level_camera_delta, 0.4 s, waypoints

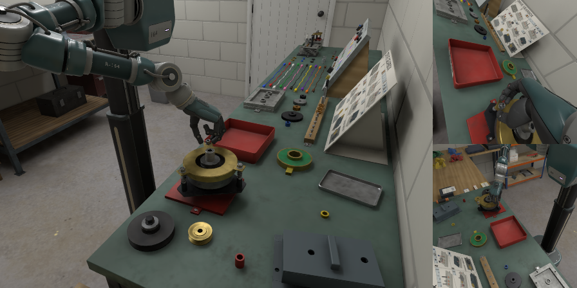R -36 411 729, -1 100 0, 97 1 23, 21, tips 15 29 124, 24 65 125, 6 65 125, -10 40 66, -21 39 59. Base. Camera 534, -1 51 86, 100 2 0

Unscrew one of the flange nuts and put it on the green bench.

R501500501500578499495t500505500i500497500m500496500r500500500l499500500 B500500500
